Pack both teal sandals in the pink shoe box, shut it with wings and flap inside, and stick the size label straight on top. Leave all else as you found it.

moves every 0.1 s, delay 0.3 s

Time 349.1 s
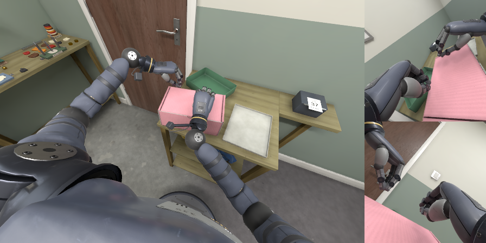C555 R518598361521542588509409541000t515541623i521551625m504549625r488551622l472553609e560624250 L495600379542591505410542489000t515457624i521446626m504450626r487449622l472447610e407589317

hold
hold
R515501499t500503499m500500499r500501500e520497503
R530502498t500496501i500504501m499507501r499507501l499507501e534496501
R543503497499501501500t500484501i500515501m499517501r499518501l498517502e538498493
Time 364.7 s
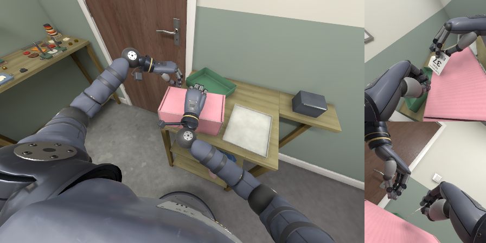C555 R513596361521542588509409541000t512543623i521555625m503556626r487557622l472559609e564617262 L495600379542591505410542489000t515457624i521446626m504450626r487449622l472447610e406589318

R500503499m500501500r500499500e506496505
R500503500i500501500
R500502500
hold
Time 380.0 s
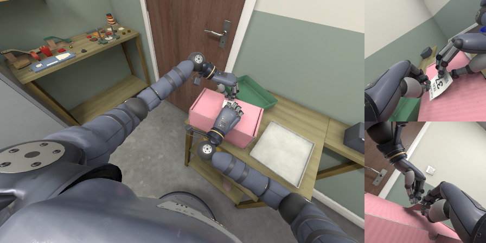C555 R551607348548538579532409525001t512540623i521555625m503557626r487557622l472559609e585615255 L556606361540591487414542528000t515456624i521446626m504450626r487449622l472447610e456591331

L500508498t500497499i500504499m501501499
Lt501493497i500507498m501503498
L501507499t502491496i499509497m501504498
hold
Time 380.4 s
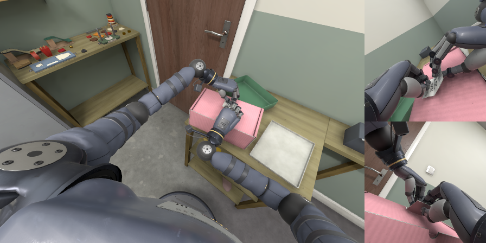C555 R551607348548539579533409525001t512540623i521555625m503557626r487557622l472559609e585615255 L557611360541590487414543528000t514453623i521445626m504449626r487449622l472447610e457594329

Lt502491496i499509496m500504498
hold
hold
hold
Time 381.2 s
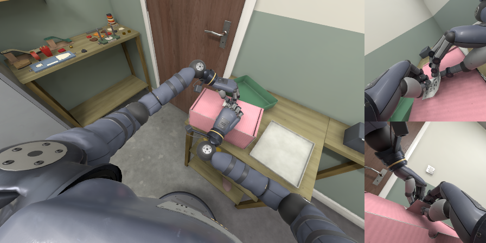C555 R551607348548539579533409525000t512541624i521555625m503557626r487557622l472559609e585615255 L557611359541590488414543528000t515452622i522445626m504450625r487449622l472447610e457595329

R500497501t504490501
R499498500t504493501i500501500
Rt505497501
R499500500
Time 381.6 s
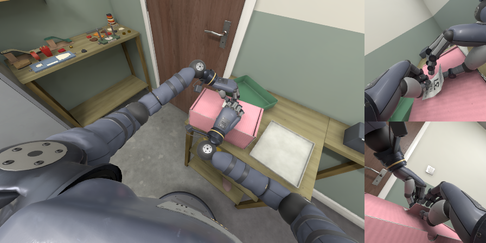C555 R551606348548539579533409525017t512530623i521561625m504562625r487562622l472564609e585615255 L557611359541590488414543528000t515452622i522445626m504450625r487449622l472447610e457595329

R499500499t502501500
Rt502503500
R498500499t502505500
Rt501505500
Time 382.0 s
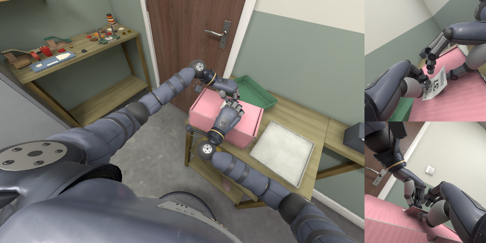C555 R551606348548539579533409525022t515525625i521561625m504562625r487562622l472564609e585615255 L557611359541590488414543528000t515452622i522445626m504450625r487449622l472447610e457595329

R498500499t501505500
R498500498t501505500
hold
R498499498t500505499
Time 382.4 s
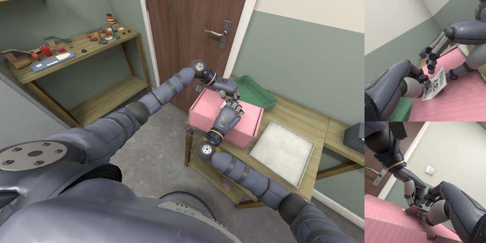C555 R551606347548539579533409525019t516528625i521561625m504562625r487562622l472564609e585615255 L557611359541590487414543528000t515452622i522445626m504450625r487449622l472447610e457595329

Rt499502499
R500501500
Rt499499500
hold
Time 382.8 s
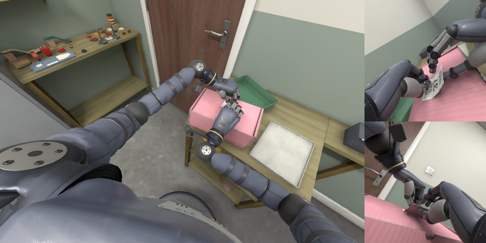C555 R550605346548539579533409525014t517533625i521561625m504562625r487562622l472564609e584615255 L557611359541590488414543528000t515452622i522445626m504450625r487449622l472447610e457595329

hold
R500500500
R499500499
R499501498
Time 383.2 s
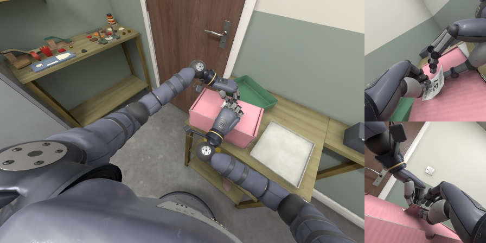C555 R550606346548539579533409525014t516532624i521561625m504562625r487562622l472564609e584615255 L557611359541590488414543528000t515452622i522445626m504450625r487449622l472447610e457595329

R499501498
R499500497
R497500496e502499500
R496500494498497499500
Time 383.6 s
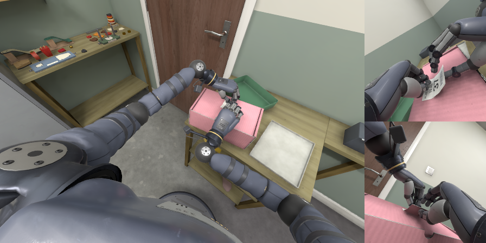C555 R549606346548539579533409525015t515532624i521561625m504562625r487562622l472564609e584616255 L557611359541590488414543528000t515452622i522445626m504450625r487449622l472447610e457595329

R494499493496493499500
R492500490494489500500
R490499488492487500500
R489499488492487499500
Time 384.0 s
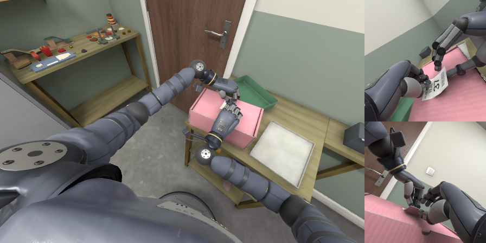C555 R548605343546540580531409527015t515532624i521561625m504562625r487562622l472564609e585615254 L557611359541590488414543528000t515452622i522445626m504450625r487449622l472447610e457595329

R488499488492486499500
R488499488492486499500e519492494
R489498488492486499500e518490496
R489499488492486499500e517490495
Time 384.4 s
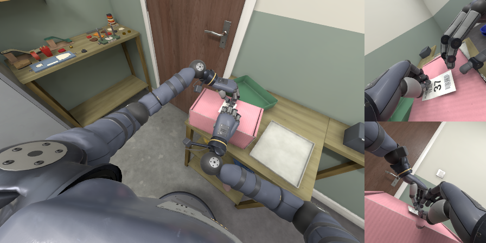C555 R542605338531548582524413542015t515532624i521561625m504562625r487562622l472564609e592614250 L557611359541590488414543528000t515452622i522445626m504450625r487449622l472447610e457595329

R489500488492487499500e516491495
R488504487492487500500
R488511488493488500500
R493526492496493500500
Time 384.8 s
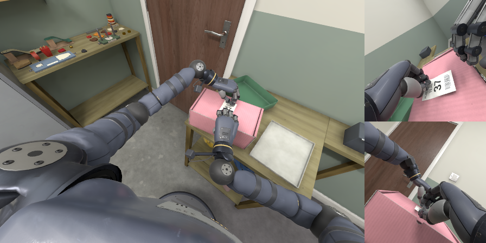C555 R537605333515558580512418556015t515532624i521561625m504562625r487562622l472564609e599611247 L557611359541590488414543528000t515452622i522445626m504450625r487449622l472447610e457595329

R498537497498498500500e501505487
R501533502e499504492
R503522506e500501496
R503511505
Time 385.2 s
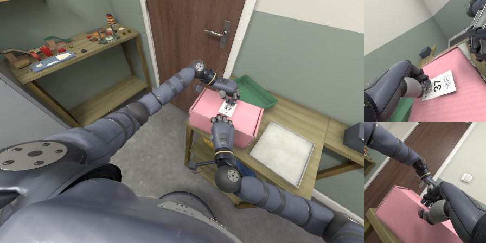C555 R532613328505564577504423564015t515532624i521561625m504562625r487562622l472564609e604609244 L557611359541590488414543528000t515452622i522445626m504450625r487449622l472447610e457595329

hold
hold
hold
L500505501
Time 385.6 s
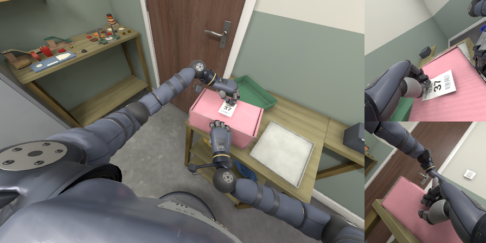C555 R533621329505564576504423564015t515532624i521561625m504562625r488562621l472564609e603610241 L557611359541590488414543528000t515452622i522445626m504450625r487449622l472447610e457595329

L499505500
L495505494
L491505487
L489505483
Rr500502501 L488505481
L488505481
L488505481
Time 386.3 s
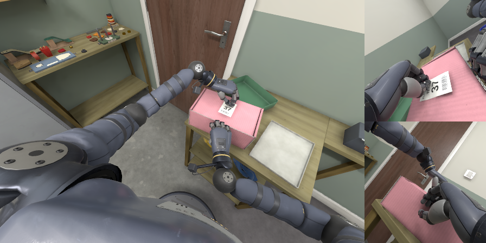C555 R533621329505564576504423564015t515532624i521561625m504562625r488561621l472564609e603610241 L555611357541590488414543528000t515452622i522445626m504449625r487449622l472447610e454596328

Rr499503501 L488503482e482504496
L490499484
L494490491
L498483497
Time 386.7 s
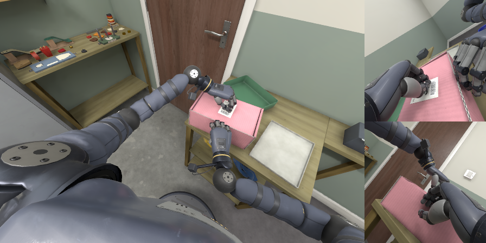C555 R533621329505564576504423564015t515532624i521561625m504562625r488561621l472564609e603610241 L550611348541590488414543528000t515452622i522445626m504449625r487449622l472447610e445600325

L499486500t501491497
L500495500
hold
Lt501499500i499505499m500501500
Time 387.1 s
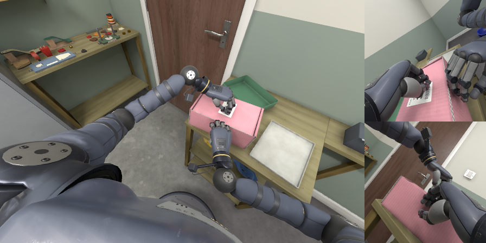C555 R533621329505564576504423564015t515532624i521561625m504562625r487563622l472564609e603610241 L548608345540591487414542528000t515452622i522445626m504450625r487449622l472447610e443599325

Lt500502500i499503499
Rr500501501
hold
Rr501501500 L500501500
Rr501500500
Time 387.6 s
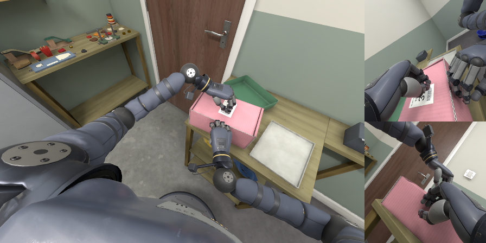C555 R533621329505564576504423564015t515532624i521561625m504562625r487563622l472564609e603610241 L548606345540591487414542528000t515454623i521445626m504450625r487449622l472447610e443599326

hold
Rr500499500
hold
Re497505494
Rr500500499e491513483
Re485519475
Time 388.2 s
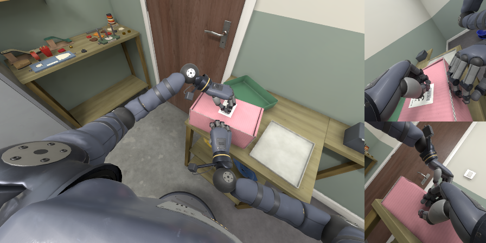C555 R533621329505564576504423564015t515532624i521561625m504562625r488563622l472564609e603610241 L548607345540591487414542528000t515455623i521446626m504450625r487449622l472447610e443599326

Re482520472 Li500502500
Re479519473
Re477517473
Re475516474 Li500502499
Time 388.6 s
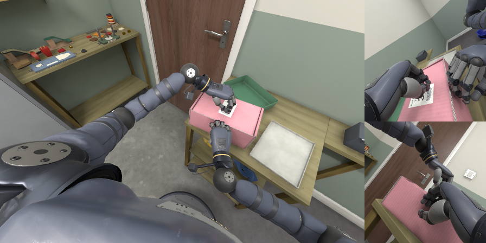C555 R533621329505565576504424564015t515532624i521561625m504562625r488563621l472564609e600615235 L548607345540591487414542528000t515455623i521445626m504450625r487449622l472447610e443599326

Re473515474
Rt500498500i500502500m500502500r500501500l501502500e472514475
R502494494t500490500i500510500m500510500r500510500l500511500e482508480 L493497503500498498500t500504501i500499500m500496501r500496500l499497500
R505485487t500481500i500519500m500515500r500518500l499516501 L484494508500496495500t499516502i501488501m499484502r500488501l499487501
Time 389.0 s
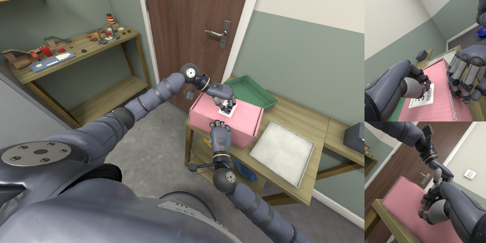C555 R533621329505565576504424565015t515532624i521561625m504562625r488563621l472564609e590622224 L548607345540591487414542528000t515455623i522445626m504450625r487449622l472447610e443599326

R514475481501498500500t500482500i500517500m500516500l500514500 L472491514499493491500t499527501i500478501m499476500r500478501l499479500
R524469478501496500500i500511500m500511500r500510500l501509500 L463488519498491488500t500525501i499483500m500481500r501483500l501479499
R536471483501492500500r500504500l501506499 L458486522498490486500t500516500i499488499m501487499
R547476492502489500500 L457485522499490486500r500492499l501493499
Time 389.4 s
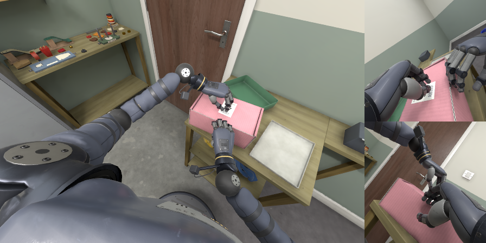C555 R536615324504564577503423564046t515516625i521578625m504576625r488578621l472579610e586624214 L542604348547587489416549522018t514468625i522434627m503436627r487438623l471435610e436600323

R553480498503487501500e566444481 L457486522499489486500
R554480499503486501500 L457486522498489486500t501500500i500500499
R554480499502486501500 L457486522498490486500
R553480499502486500500 L458486521498490486500
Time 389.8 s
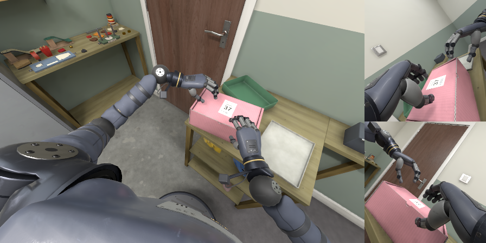C555 R551605320494562578496422562055t515512624i521582625m504582625r488582621l473584609e604613208 L526598357564577495424564511045t514484625i521423626m504424626r488425622l472421609e424603317

R552481499502486500500 L465489518499492489500
R551482499502487501500 L474492513499494492500
R544485499502489501500 L486496508499496495500
R533488499502491500500 L495499503
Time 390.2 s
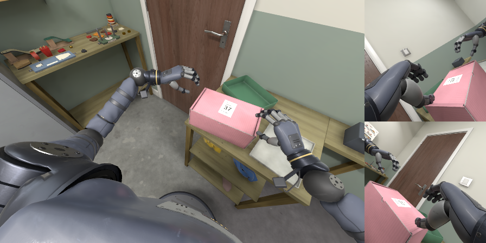C555 R574596320478560577483420557055t515511624i521582625m504582625r488582621l473585609e623589198 L508592366578562504438578498045t515484625i521424625m504423626r487422622l472420609e414607307

R519493500
R507497500501498500500
L500500500
hold
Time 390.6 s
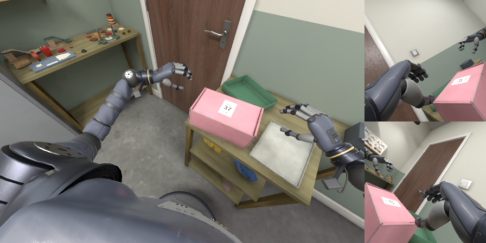C555 R590590319466558574476418552055t515511624i521582625m504582625r488582621l473585609e625583194 L503590369582557508443582494045t515484625i521424625m504423626r487422622l472420609e412608303

hold
hold
hold
hold
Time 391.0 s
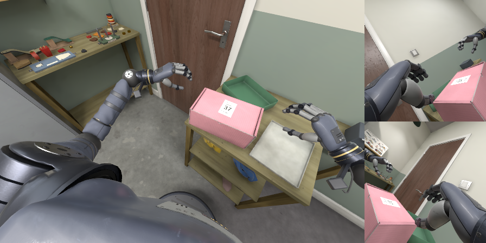C555 R591590319465557574475418552055t515511624i521582625m504582625r488582621l473585609e625583194 L503590369581557508443582494045t515484625i521424625m504423626r487422622l472420609e413608303

hold
hold
hold
hold
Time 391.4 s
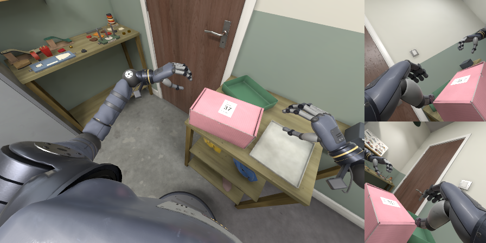C555 R591590319465557574475418552055t515511624i521582625m504582625r488582621l473585609e625583194 L503590369581558508443582494045t515484625i521424625m504423626r487422622l472420609e413608303

hold
hold
hold
hold
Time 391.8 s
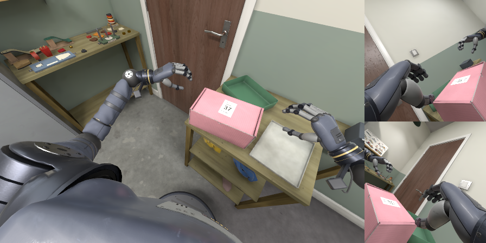C555 R591590319465557574475418552055t515511624i521582625m504582625r488582621l473585609e625583194 L503590369581558508443582494045t515484625i521424625m504423626r487422622l472420609e413608303

done
